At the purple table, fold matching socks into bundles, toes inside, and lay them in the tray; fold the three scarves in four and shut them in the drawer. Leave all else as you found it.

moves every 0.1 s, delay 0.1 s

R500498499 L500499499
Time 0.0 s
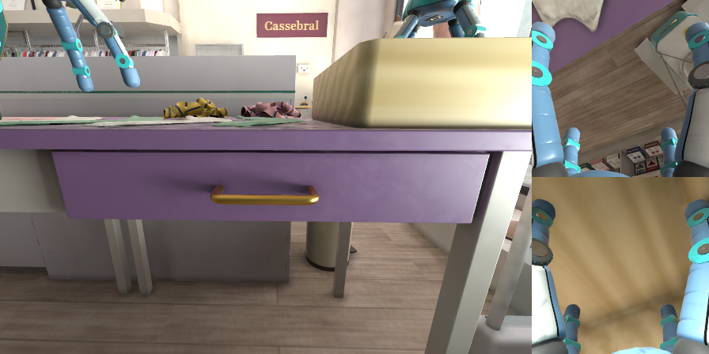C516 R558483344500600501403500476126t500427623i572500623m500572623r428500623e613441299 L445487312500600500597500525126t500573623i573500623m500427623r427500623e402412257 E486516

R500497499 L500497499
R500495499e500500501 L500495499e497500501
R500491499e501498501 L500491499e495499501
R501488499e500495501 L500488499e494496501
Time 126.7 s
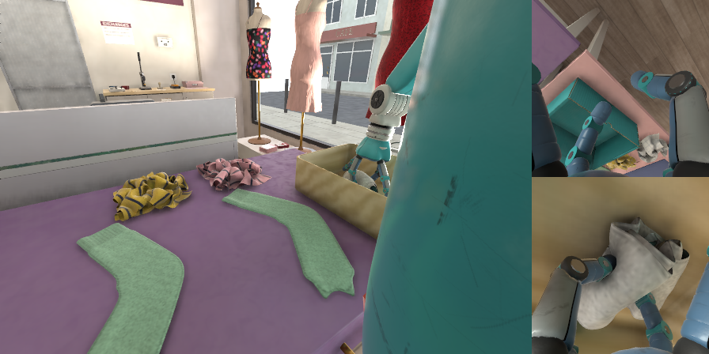C525 R563565389487599497404487476017t500488624i595500609m500518624r408500613e582455348 L423500197500600500563500422030t500522623i595500610m500479623r407500611e398461131 E442525

hold
hold
hold
hold
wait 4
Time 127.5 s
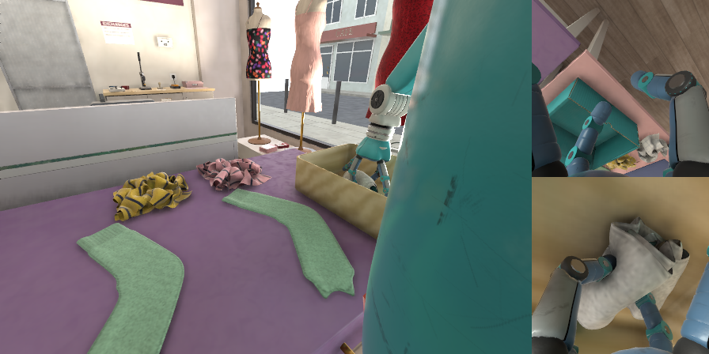C525 R563565389487599497404487476017t500488624i595500609m500518624r408500613e582455348 L423500197500600500563500422030t500522623i595500610m500479623r407500611e398461131 E442525

hold
hold
hold
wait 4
R501501500
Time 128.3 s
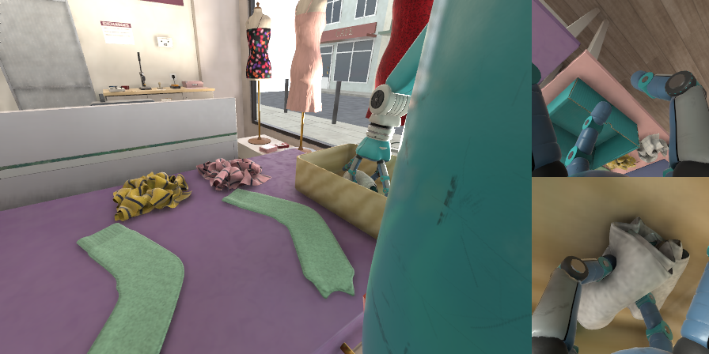C525 R563565389487599497404487476017t500488624i595500609m500518624r408500613e582455348 L423500197500600500563500422030t500522623i595500610m500479623r407500611e398461131 E442525

R502503500
R503504500
R503503500
R502502500t500502499
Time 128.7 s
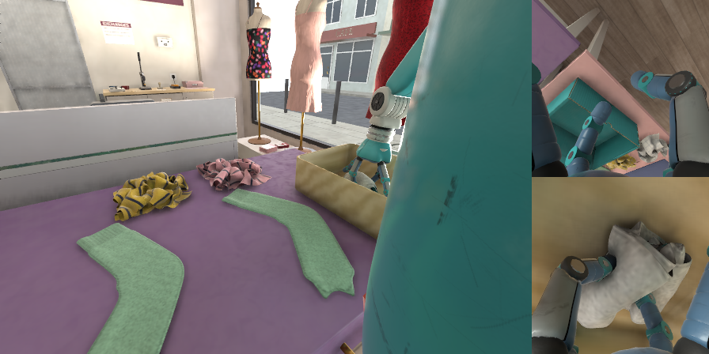C525 R564567390487599497404486476018t500488624i595500609m500519624r408500613e582456349 L423500197500600500563500422030t500522623i595500610m500479623r407500611e398461131 E442525

R502501500
R501501500500500500500
hold
R501500500i499500501r498500498
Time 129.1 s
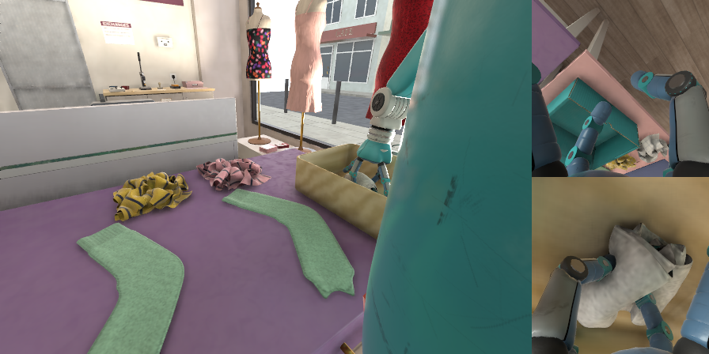C525 R564567390486599497404486476018t500488624i595500609m500519624r408500612e582456349 L423500197500600500563500422030t500522623i595500610m500479623r407500611e398461131 E442525

R503500500t500499500m500498499
R504500500t500490500i500500499m500505499r496500496
R505500501t500483499i501500499m500511499
R505499501t500484499m500512499
R505499501t500489499m500511500
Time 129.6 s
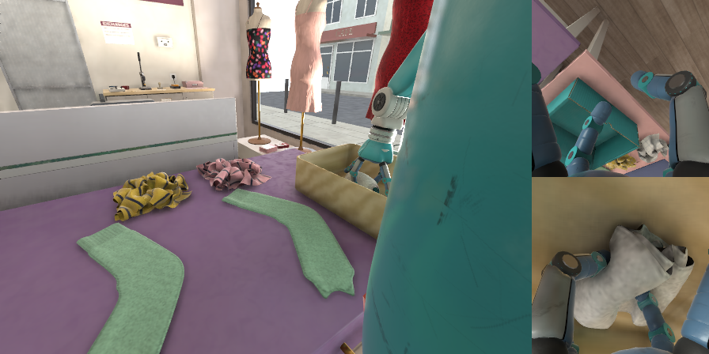C525 R565567390486599497404486476032t500479624i595500610m500523623r409500613e582456349 L423500197500600500563500422030t500522623i595500610m500479623r407500611e398461131 E442525

R505499501t500495500m500508500r495500496
R504499501m500506500
R504498501
R504498501m500502500
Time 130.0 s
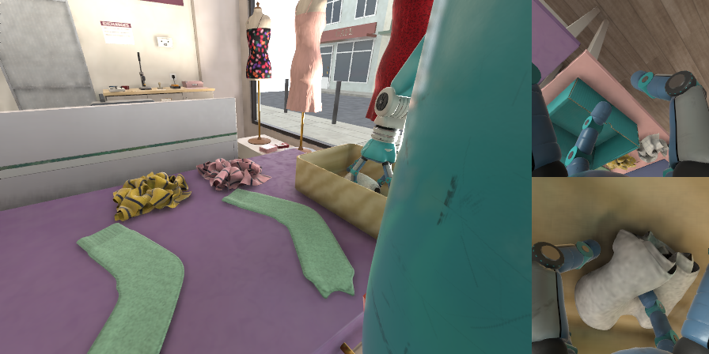C525 R567567390487599497404486476053t500468623i596500609m500534623r406500611e582456349 L423500197500600500563500422030t500522623i595500610m500479623r407500611e398461131 E442525

R504498501
R503495501500500499500m500499501
R502491501501500498500m500498501
R501489500501500498500m500497500
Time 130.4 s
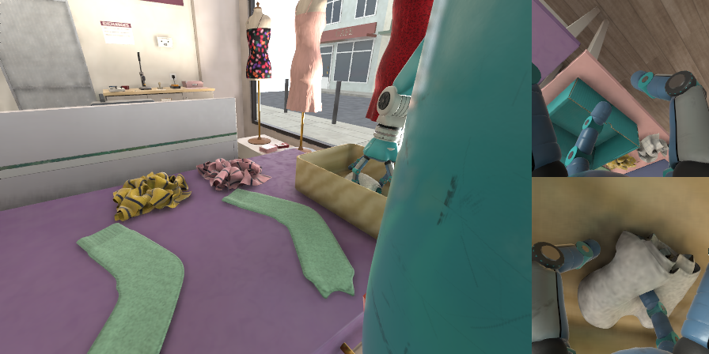C525 R569566391487599497404487476055t500468623i596500609m500536623r404500609e583456348 L423500197500600500563500422030t500522623i595500610m500479623r407500611e398461131 E442525

R501488499501500497500m500496500
R502488500501500497500
R502489500500500498500
R501489500500500498500
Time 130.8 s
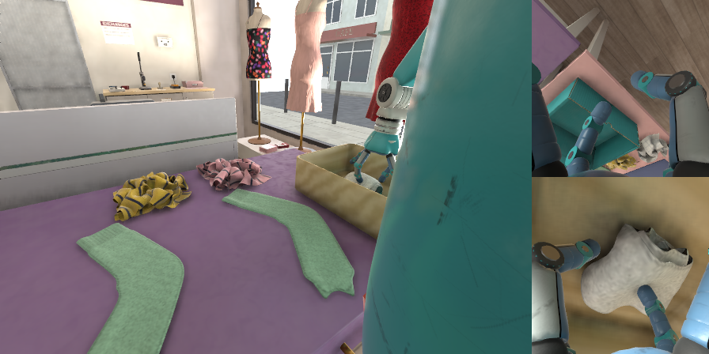C525 R569561391491600498403491476052t500468623i596500609m500533623r404500609e583452347 L423500197500600500563500422030t500522623i595500610m500479623r407500611e398461131 E442525

R501488500501500497500
R501483496500502497500
R502476491500504498500
R502472488500505498500
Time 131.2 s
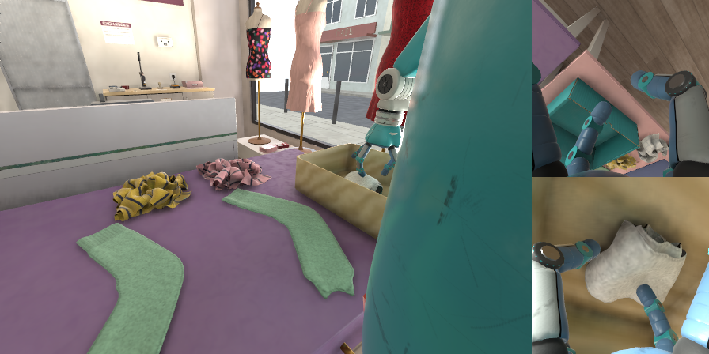C525 R570556390495600499403495477051t500468623i596500609m500532623r404500609e584447345 L423500197500600500563500422030t500522623i595500610m500479623r407500611e398461131 E442525

R503471487500506498500
R503471487500506499500e507478483
R503471488500505499500
R502470488500505498500
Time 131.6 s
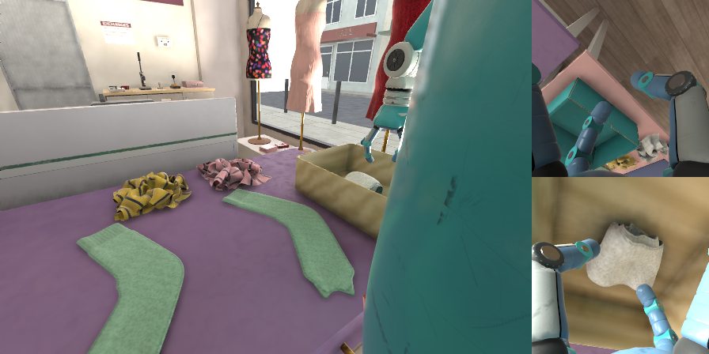C525 R571544385498600500401498486051t500468623i596500609m500532623r404500609e586437338 L423500197500600500563500422030t500522623i595500610m500479623r407500611e398461131 E442525

R502471487500506498500
R502480491500504499500
R501491497
hold
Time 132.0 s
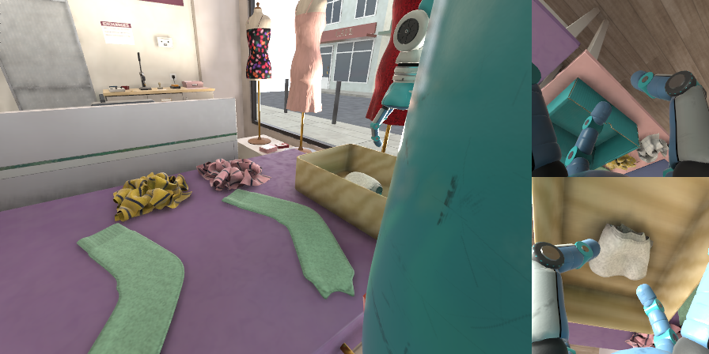C525 R572532380500600501400500493051t500468623i596500609m500532623r404500609e588428331 L423500197500600500563500422030t500522623i595500610m500479623r407500611e398462131 E442525

hold
hold
E507512
E524537
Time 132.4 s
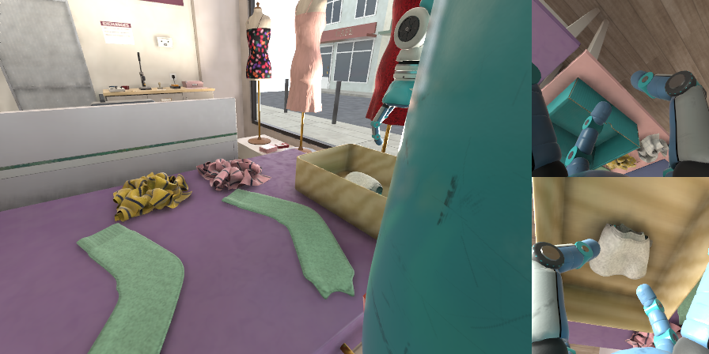C525 R572532380500600500400500493051t500468623i596500609m500532623r404500609e588428331 L423500197500600500563500422030t500522623i595500610m500479623r407500611e398462131 E442525

E541563
E548575
E541563
hold
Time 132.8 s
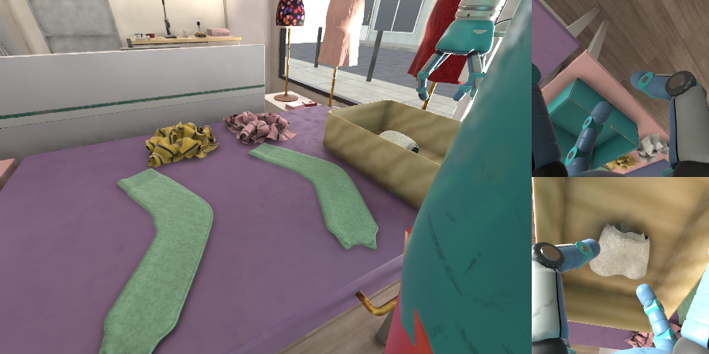C538 R592528371500600500400500507051t500468623i596500609m500532623r404500609e601424319 L419495210500600500552500414030t500522623i595500610m500479623r407500611e386457147 E450537

hold
hold
hold
hold
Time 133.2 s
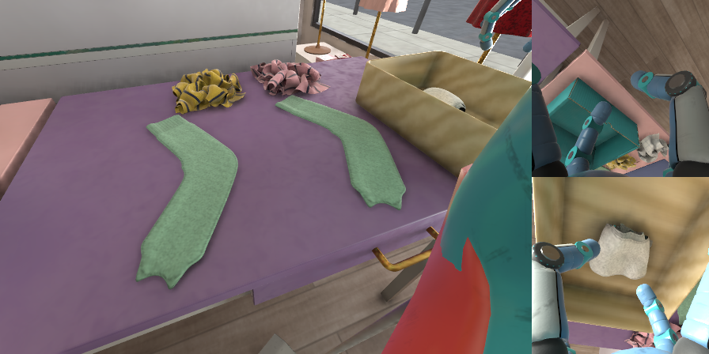C545 R604525364500600500401500515051t500468623i596500609m500532623r404500609e608421312 L418493218500600500544500410030t500522623i595500610m500479623r407500611e379454159 E455545

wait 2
R481499495500506500500t500508500m500494500
R461499490500512500500t500511500
R454498489500515500500t500506500m500494500
R454498489499515500500t500504500m500494500
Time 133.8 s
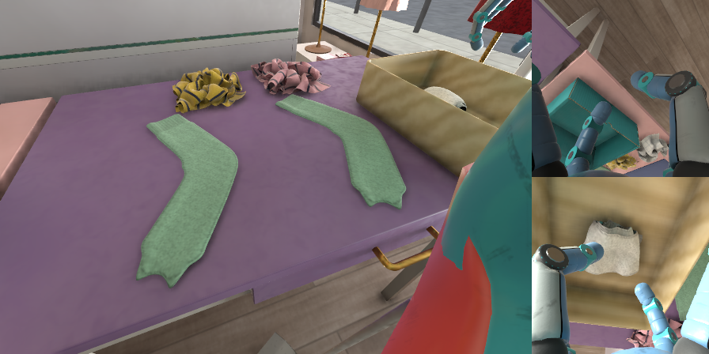C545 R595525362500600500403500524041t500474623i596500609m500528624r404500609e607420313 L418493218500600500544500410030t500522623i595500610m500479623r407500611e379454159 E455545

R454499489499514500500t500503499m500496499
R455499489500514500500t500508497i498500502m500490496r501500501
R455499489500514500500t500502499i500500501m500496499r500500499
R455499490500515500500t500504499i498500502m500493498r501500501
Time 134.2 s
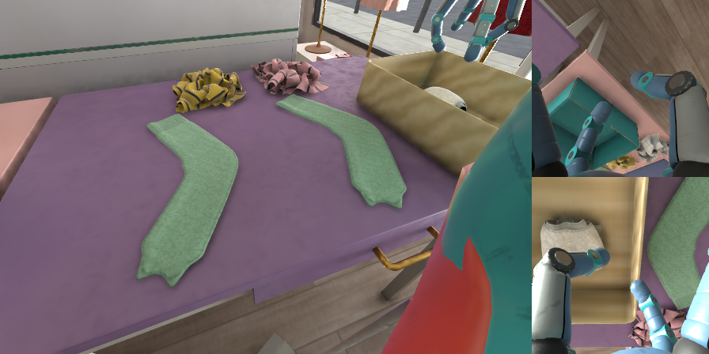C545 R575525358500600500410500544029t500480622i596500609m500522622r404500609e603419316 L418493218500600500544500410030t500522623i595500610m500479623r407500611e379454159 E455545

R457501489500515500500t500497502i501500499m500503502r499500499
R461504487500515500500r497500498
R470512483500516500500r498500498
R478520480500517500500
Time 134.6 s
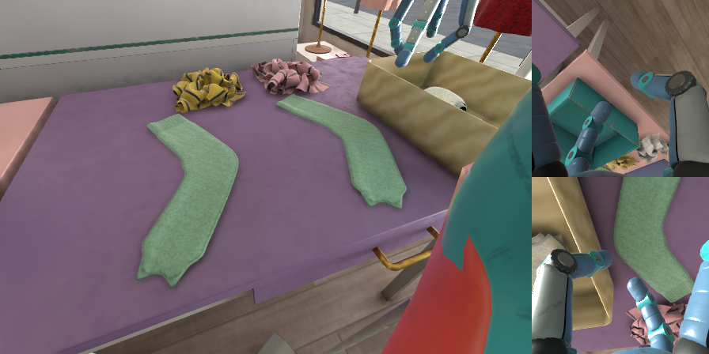C545 R556526353500600500422500563027t500480623i595500610m500520622r405500610e603426323 L418493218500600500544500410030t500522623i595500610m500479623r407500611e379454159 E455545

R482523478500517500500t500499500
R482524478500517500500
R482524478500517500500
R482524477500517500500
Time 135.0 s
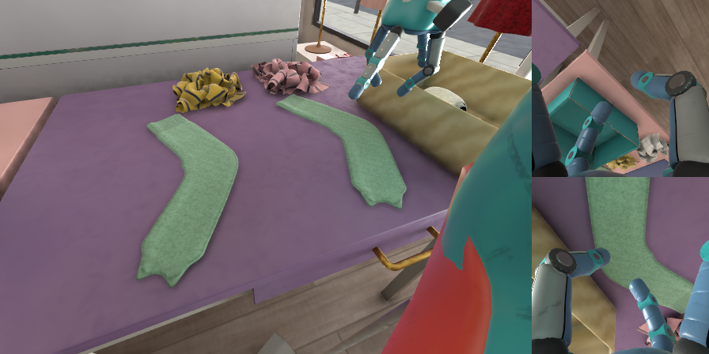C545 R546536343500600500441500581030t500479623i595500610m500522623r404500608e605442331 L418493218500600500544500410030t500522623i595500610m500479623r407500611e379454159 E455545

R484523478500517500500
R487521478500516500500
R496517478500513500500
R505513478500509500500
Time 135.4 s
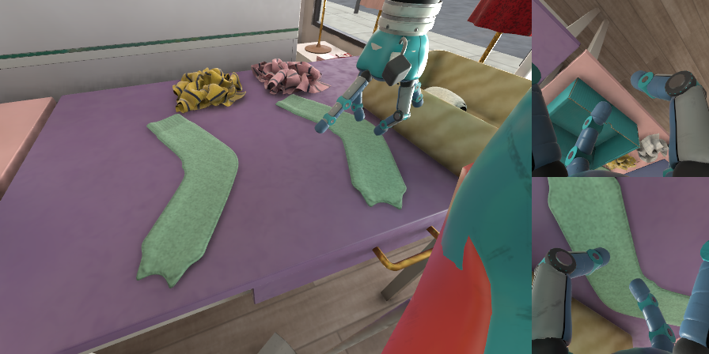C545 R539547333500600500463500593030t500478623i595500610m500522623r404500608e604463335 L418493218500600500544500410030t500522623i595500610m500479623r407500611e379454159 E455545

R510512478500508500500
R510512479500508500500
R509512479500508500500
R509512479500508500500e511523488
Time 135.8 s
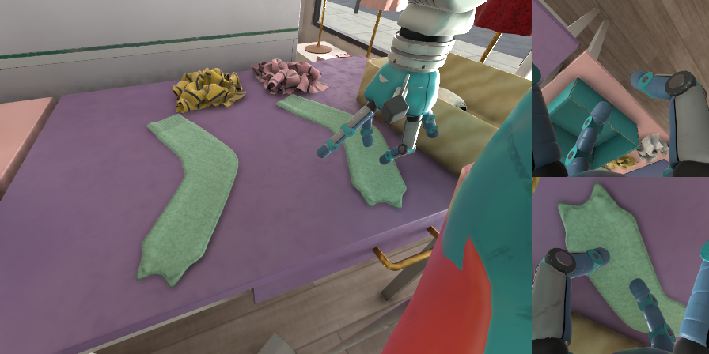C545 R542553324500600500476500597030t500478623i595500610m500522623r404500608e606468334 L418493218500600500544500410030t500522623i595500610m500479623r407500611e379454159 E455545

R507512481500507500500e520539477
R507511485500506500500e522549466
R505510492e516537472
R502509497500501500500
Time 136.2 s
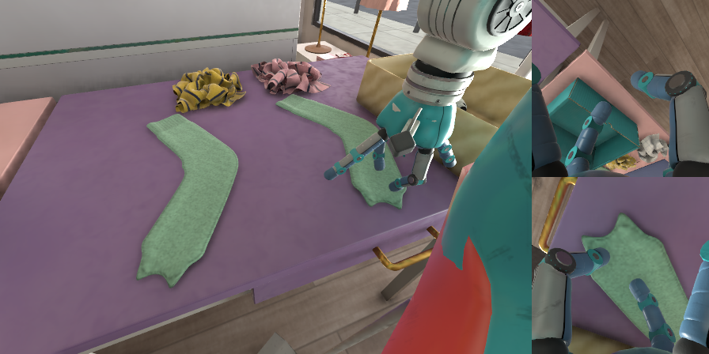C545 R545559316500600500487500599030t500478623i595500610m500522623r404500608e613483325 L418493218500600500544500410030t500522623i595500610m500479623r407500611e379454159 E455545

R500505500
R500501500
hold
hold
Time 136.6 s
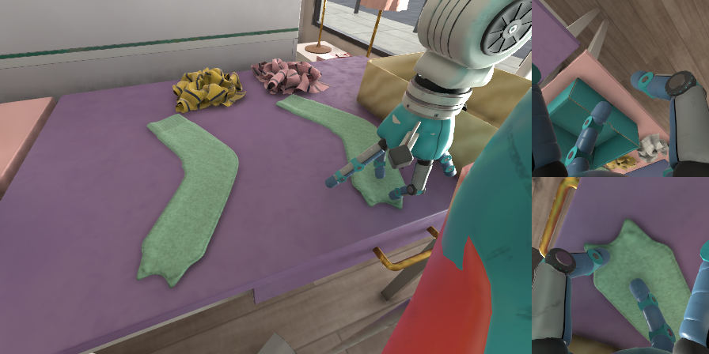C545 R546562315500600500488500599030t500478623i595500610m500522623r404500608e615487321 L418493218500600500544500410030t500522623i595500610m500479623r407500611e379454159 E455545

hold
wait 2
R500498501
hold
hold
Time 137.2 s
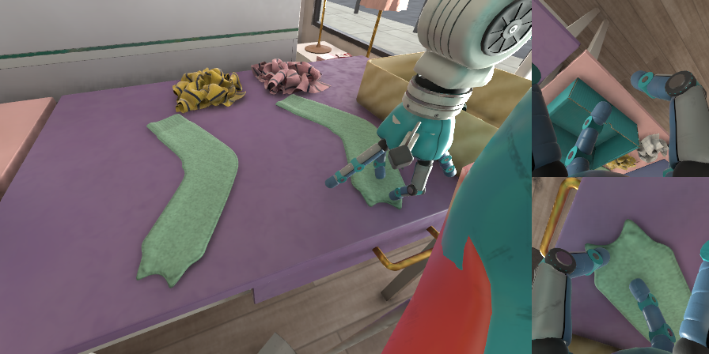C545 R546562315500600500488500599030t500478623i595500610m500522623r404500608e615487321 L418493218500600500544500410030t500522623i595500610m500479623r407500611e379454159 E455545

hold
R500503500
R500507500
R500505499
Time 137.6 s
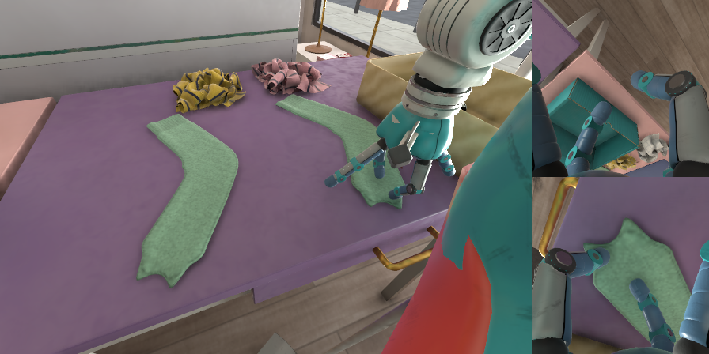C545 R546562316500600500488500599030t500478623i595500610m500522623r404500608e615488321 L418493218500600500544500410030t500522623i595500610m500479623r407500611e379454159 E455545

hold
hold
R501500500
hold
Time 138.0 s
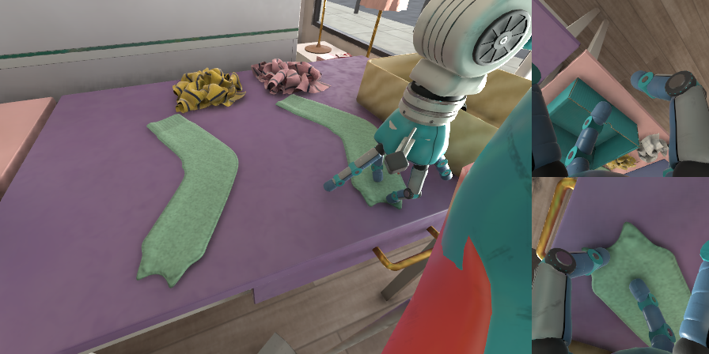C545 R546564316500600500487500599030t500478623i595500610m500522623r404500608e615489321 L418493218500600500544500410030t500522623i595500610m500479623r407500611e379454159 E455545

R500500500
hold
hold
R500500500
R500501500
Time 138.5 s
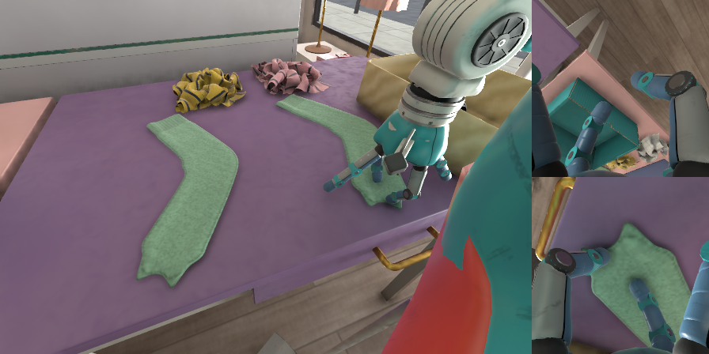C545 R546564316500600500488500599030t500478623i595500610m500522623r404500608e615489321 L418493218500600500544500410030t500522623i595500610m500479623r407500611e379454159 E455545

hold
hold
R501500499
R501501499
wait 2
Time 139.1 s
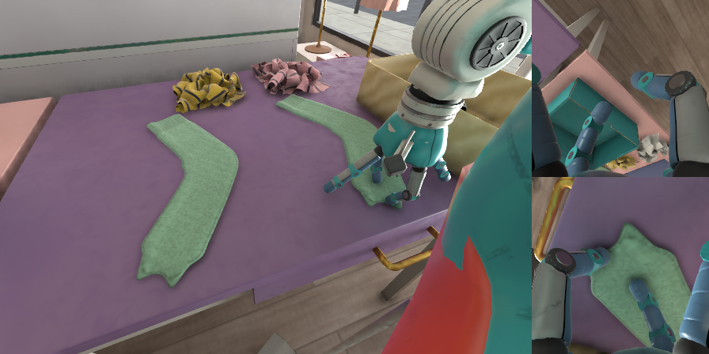C545 R546565316500600500487500599030t500478623i595500610m500521623r404500608e615490321 L418493218500600500544500410030t500522623i595500610m500479623r407500611e379454159 E455545

Rt500505500m500496501
hold
Rt500505500
Rt500505500m500495500
Rt500505500m500495500
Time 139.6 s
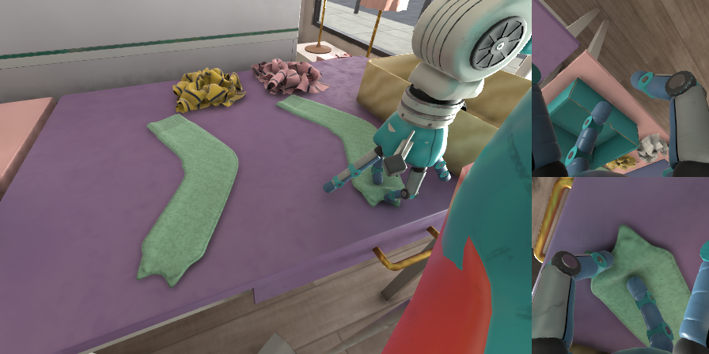C545 R546565316500600500487500599022t500483623i595500610m500518623r404500608e615490321 L418493218500600500544500410030t500522623i595500610m500479623r407500611e379454159 E455545

Rt500505500m500495500
Rt500505500m500496501
Rt500505500m500496501
Rt500505500m500496501
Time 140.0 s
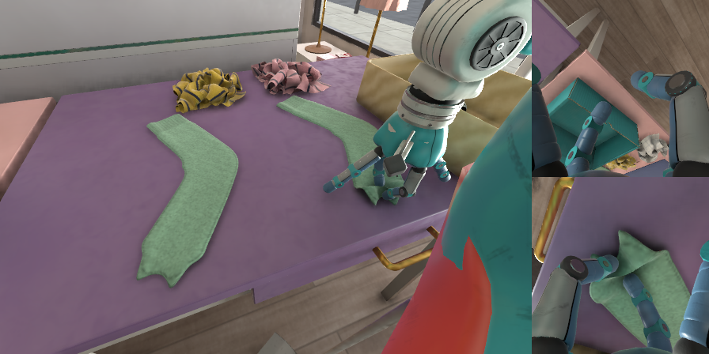C545 R546565316500600500487500599010t500489623i595500610m500512623r404500608e615490321 L418493218500600500544500410030t500522623i595500610m500479623r407500611e379454159 E455545

Rt500506500m500495500
Rt500506500m500495500
Rt500506499m500495500
Rm500499499
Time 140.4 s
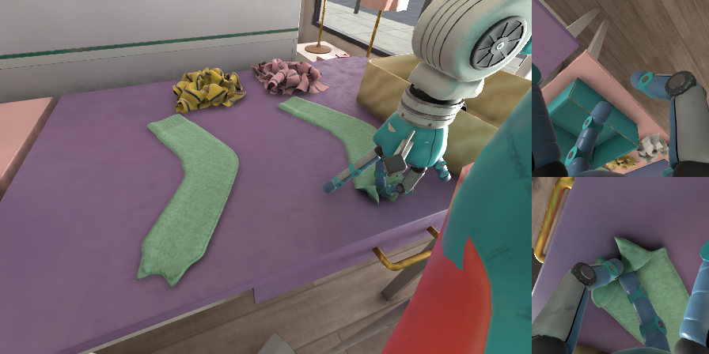C545 R546565316500600500487500599000t500494624i595500610m500508624r404500608e615490321 L418493218500600500544500410030t500522623i595500610m500479623r407500611e379454159 E455545

Rt500512493i500500499m500484491r502500502
Rt500521485i498500502m500472480r505500504
Rt500527479i495500504m500465470
Ri494500504r505500504
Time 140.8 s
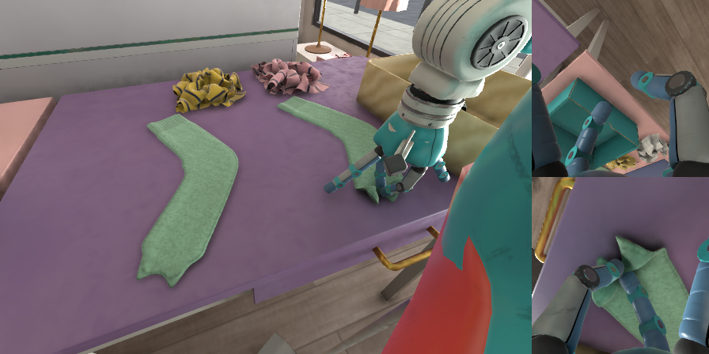C545 R546565316500600500487500599000t500495624i593500612m500508623r407500611e615490321 L418493218500600500544500410030t500522623i595500610m500479623r407500611e379454159 E455545

Ri494500504r505500504
Ri494500504m500466471r505500504
Ri494500504r506500504
Ri494500503r506500504
Ri494500503r506500504
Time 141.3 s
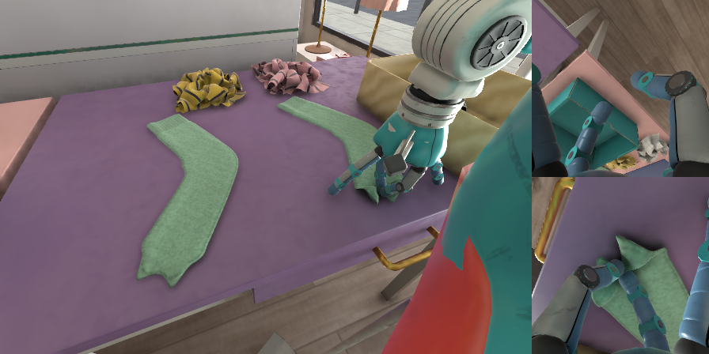C545 R546565316500600500487500599000t500495624i585500617m500507623r413500616e615490321 L418493218500600500544500410030t500522623i595500610m500479623r407500611e379454159 E455545

Ri495500503r506500503
Ri495500503r504500502
hold
Ri498500501r503500501
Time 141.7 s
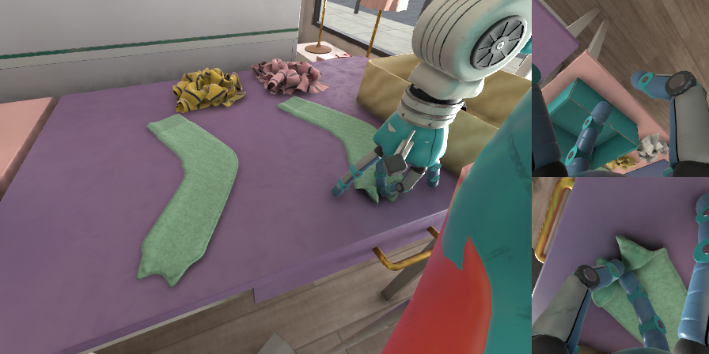C545 R546565316500600500487500599000t500495624i579500621m500507623r420500620e615490321 L418493218500600500544500410030t500522623i595500610m500479623r407500611e379454159 E455545

hold
R500498500r503500501
R500493501r502500501
R500488502
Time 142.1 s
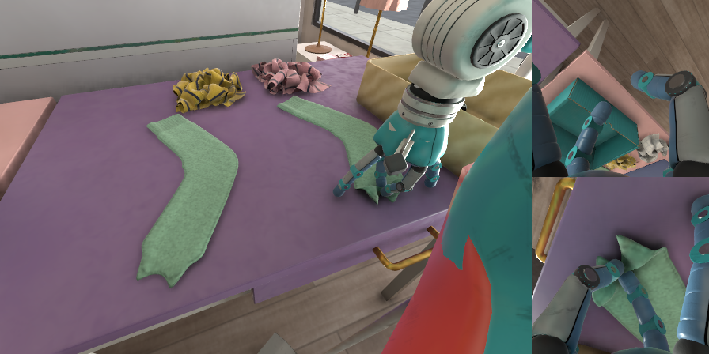C545 R546564316500600500488500599000t500495624i576500622m500507623r423500621e615490321 L418493218500600500544500410030t500522623i595500610m500479623r407500611e379454159 E455545

R500486502
R499485504
R498483508
R497482510
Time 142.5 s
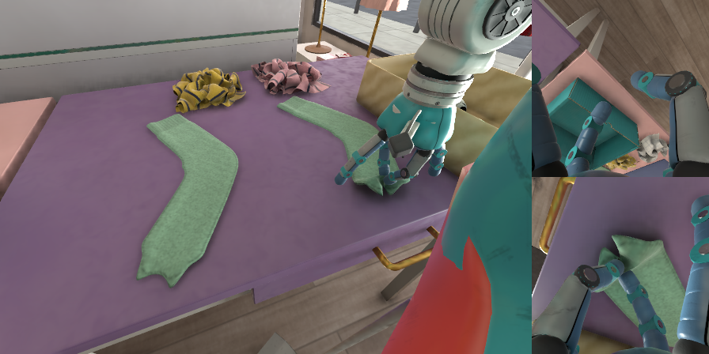C545 R545558317500600500488500599000t500495624i576500622m500507623r424500622e615485323 L418493218500600500544500410030t500522623i595500610m500479623r407500611e379454159 E455545

R497482511
R496480512
R495477514
R495475516
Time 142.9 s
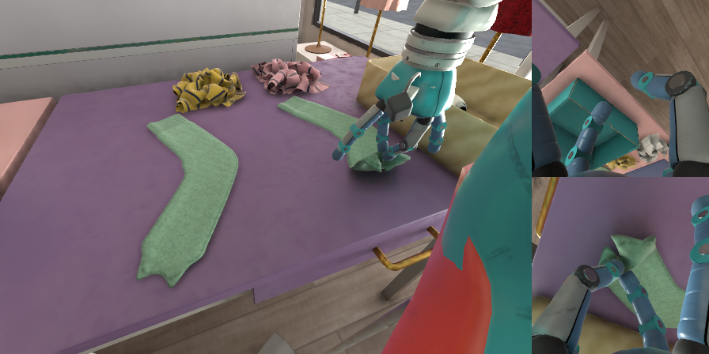C545 R543550323500600500488500599000t500495624i576500622m500507623r424500622e613478326 L418493218500600500544500410030t500522623i595500610m500479623r407500611e379454159 E455545

R495474517
R495473517
R495472518
R495473517
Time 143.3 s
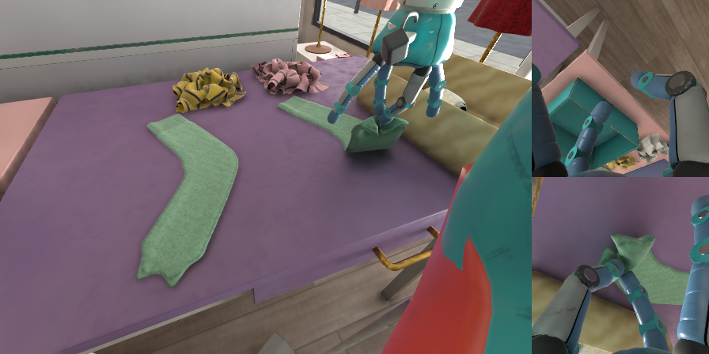C545 R541538330500600500488500599000t500495624i576500622m500507623r424500622e611468329 L418493218500600500544500410030t500522623i595500610m500479623r407500611e379454159 E455545

R495473517
R495472517
R495472517
R495472517
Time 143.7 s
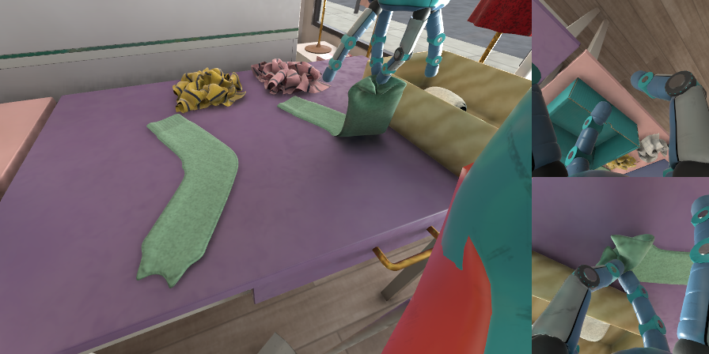C545 R538527338500600500488500599000t500495624i576500622m500507623r424500622e609459331 L418493218500600500544500410030t500522623i595500610m500479623r407500611e379454159 E455545

R495472517
R495470516502500500500
R494466514503500500500
R493465513504500500500
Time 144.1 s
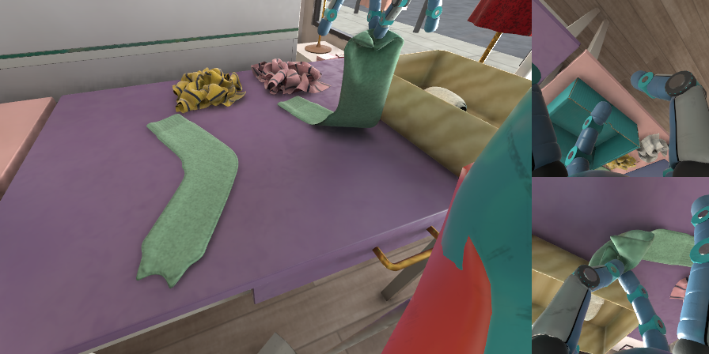C545 R536514346500600502488498599000t500495624i576500622m500507623r424500622e607453332 L418493218500600500544500410030t500522623i595500610m500479623r407500611e379454159 E455545

R493464513504500501500e493488502
R493464513504500501500e494492503
R494465513504500500500e493493504
R494465513504500500500
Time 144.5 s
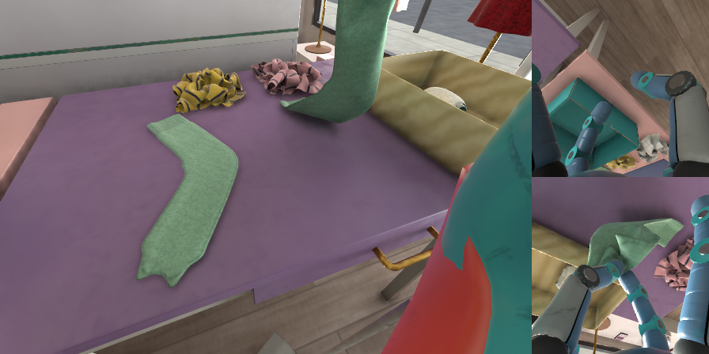C545 R532498352499600508488492599000t500495624i576500622m500507623r424500622e604448333 L418493218500600500544500410030t500522623i595500610m500479623r407500611e379455159 E455545

R493464513504500500500
R493465513504500500500
R493465513504500501500e485503512
R490467512504500501500e484497511
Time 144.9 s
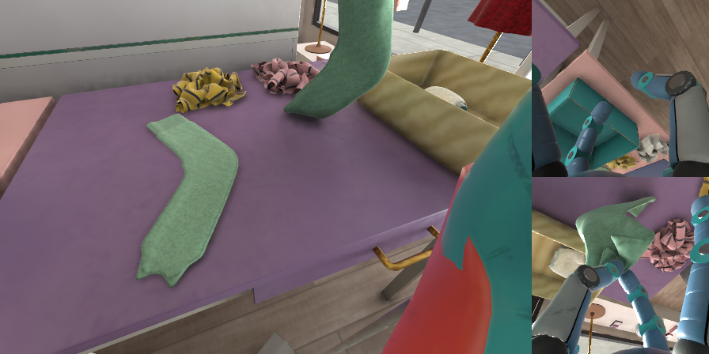C545 R529483358499599513488487598000t500495624i577500622m500507623r424500622e599449337 L418493218500600500544500410030t500522623i595500610m500479623r407500611e379454159 E455545

R487473509504500500500e481497512
R480482506504500500500e476499514
R473491502503501501500e473501515
R469497499503501501500e471499514
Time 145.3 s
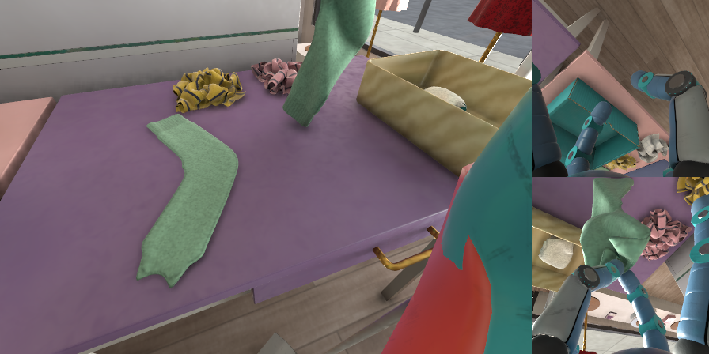C545 R522473362498598519488481598000t500495624i577500622m500507623r424500622e590448343 L418493218500600500544500410030t500522623i595500610m500479623r407500611e379454159 E455545

R468499498503501500500e471496512
R468499498503501500500e471494510
R468498498503501501500e472493508
R468498498503501501500e472490506
